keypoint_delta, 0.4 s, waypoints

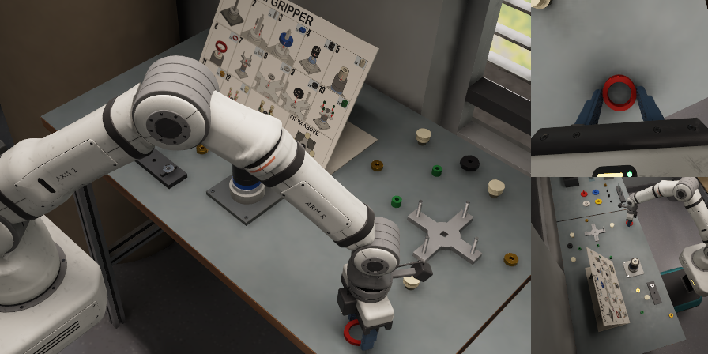R 160 1053 678, -1 100 0, 27 1 -96, 50. Base. Camera 1068, 0 71 70, 100 0 0

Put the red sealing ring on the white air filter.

R496484505501500500501500500
